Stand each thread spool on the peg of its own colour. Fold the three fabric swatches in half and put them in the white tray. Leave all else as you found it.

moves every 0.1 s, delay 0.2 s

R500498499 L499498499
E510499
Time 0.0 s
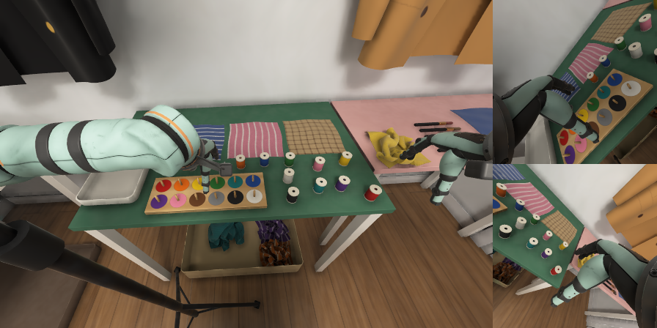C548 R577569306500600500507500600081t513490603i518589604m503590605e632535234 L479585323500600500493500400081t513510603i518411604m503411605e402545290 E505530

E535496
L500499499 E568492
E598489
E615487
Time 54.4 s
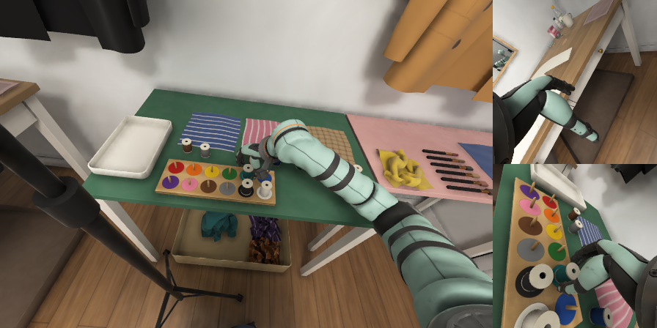C549 R511608340500600500434500575048t513509605i518569606m503569606e590587293 L350578250500600500590500456081t513510603i518411604m503411605e386509170 E480532

R501491499
R500489499
R500487499
R501487499
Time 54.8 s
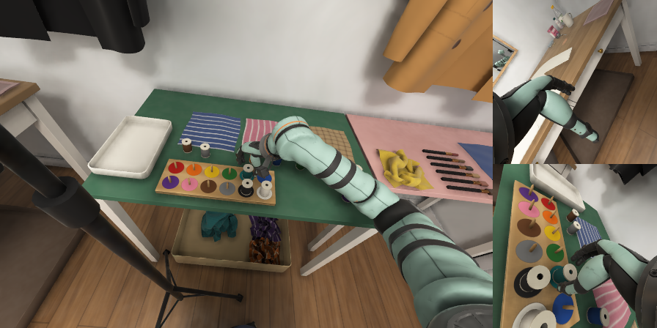C549 R511605340500600500434500575048t513509605i518569606m503569606e590586294 L350578250500600500590500456081t513510603i518411604m503411605e386509170 E480532

R501488499
R501490500
R501493500
hold
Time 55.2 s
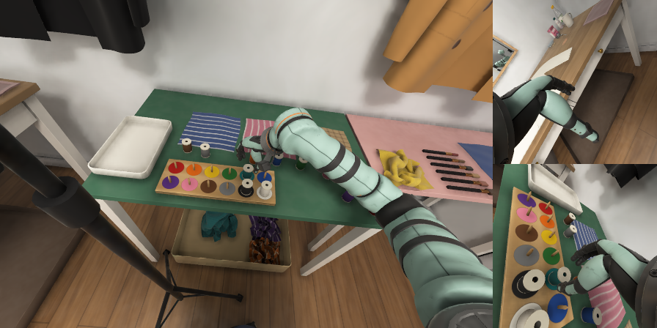C549 R511600340500600500434500575048t513509605i518569606m503569606e590583296 L350578250500600500590500456081t513510603i518411604m503411605e386509170 E480532

hold
hold
R503498498
R505498498
R509497497
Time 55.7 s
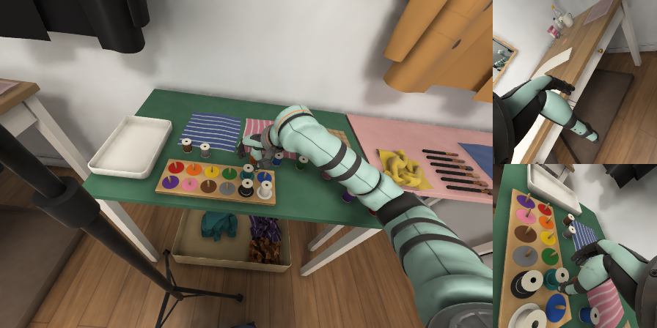C549 R511599340500600500434500575048t513509605i518569606m503569606e590582296 L350578250500600500590500456081t513510603i518411604m503411605e386509170 E480532

R513496496
R518496495e513500492
R522496494
R527496493
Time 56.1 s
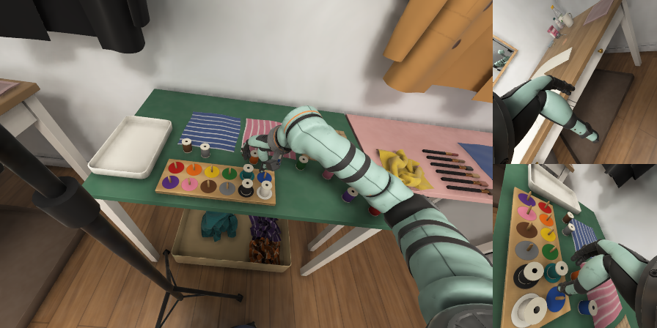C549 R516598339500600500434500575048t513509605i518569606m503569606e595582294 L350578250500600500590500456081t513510603i518411604m503411605e387509170 E480532

R531495492
R535496490
R539497490e529494473
R541498490e528496470
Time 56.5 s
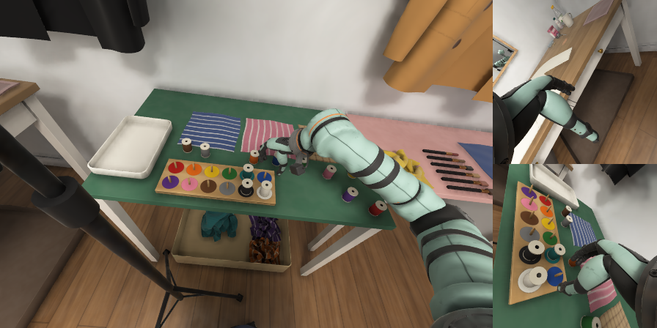C549 R527597336500600500434500575048t513509605i518569606m503569606e603579288 L350578250500600500590500456081t513510603i518411604m503411605e386509169 E480532

R542499489e526496468
R542500489e523497467
R542499489e520499466
R542499489e516502467
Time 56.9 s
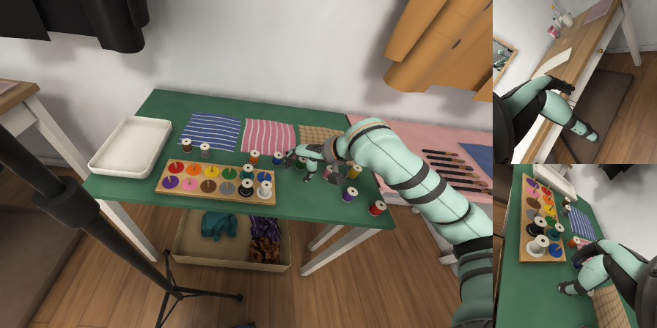C549 R545597331500600500434500575048t513509605i518569606m503569606e616577275 L350578250500600500590500456081t513510603i518411604m503411605e386509170 E480532

R542499489e512504467
R542499490e510504468
R543499490e507504470
R542500489e505505472
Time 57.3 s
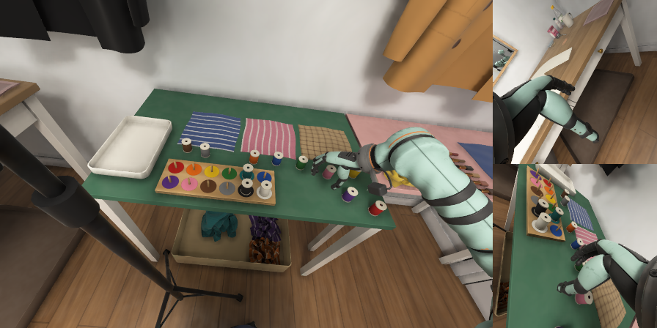C549 R566597326500600500434499575048t513509605i518569606m503569606e625578255 L350578250500600500590500456081t513510603i518411604m503411605e386509170 E480532

R542500489e504504474
R541501489e503504476
R540501490e501503479
R537503491e500504482
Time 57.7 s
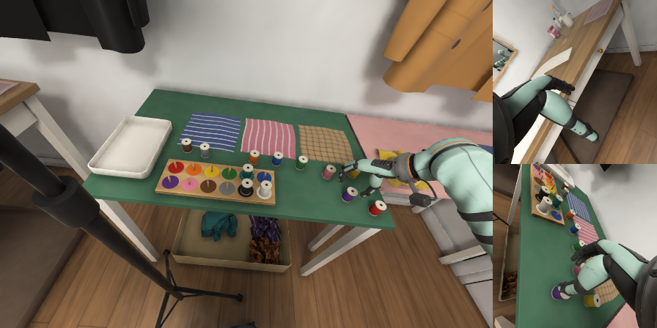C549 R582597322500600500434500575048t513509605i518569606m503569606e626580246 L350578250500600500590500456081t513510603i518411604m503411605e386509170 E480532

R532506491
R527509493
R522509494
R517508495
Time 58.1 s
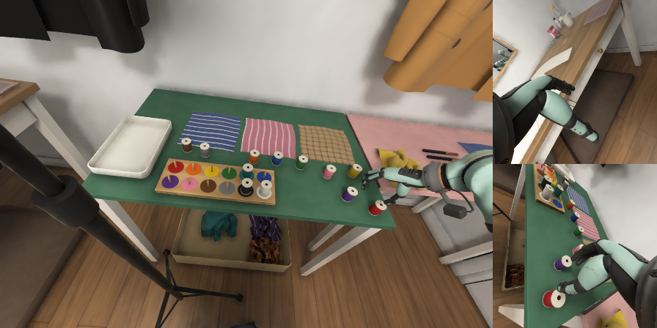C549 R599600318500600500434500575048t513509605i518569606m503569606e626582235 L350578250500600500590500456081t513510603i518411604m503411605e386509170 E480532

R512506496
R508504497
R505502498500500500500
hold
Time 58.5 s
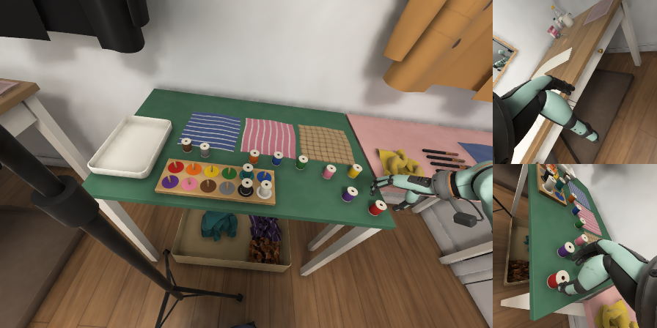C549 R604603317500600500434500575048t513509605i518569606m503569606e625583233 L350578250500600500590500456081t513510603i518411604m503411605e386509170 E480532

hold
hold
R500502499
R501506499
R501508499
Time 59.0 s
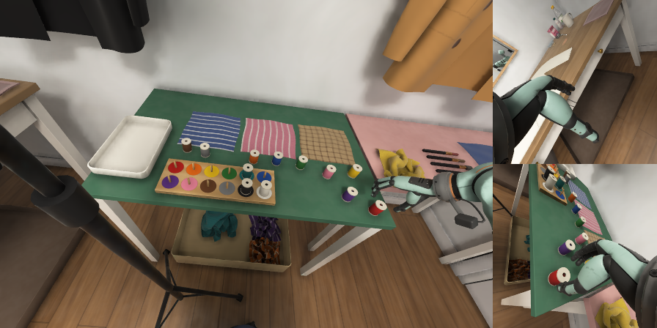C549 R605603317500600500434500575048t513509605i518569606m503569606e625584233 L350578250500600500590500456081t513510603i518411604m503411605e386509170 E480532

R500509499
R500509499e494509501
R500508499
R500507500
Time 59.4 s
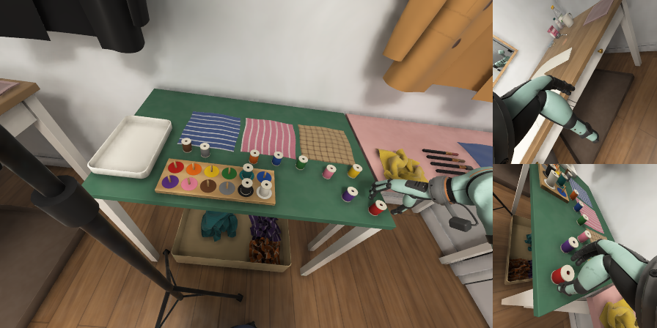C549 R605608316500600500434500575048t513509605i518569606m503569606e623587232 L350578250500600500590500456081t513510603i518411604m503411605e386509170 E480532

R500506500
hold
hold
hold
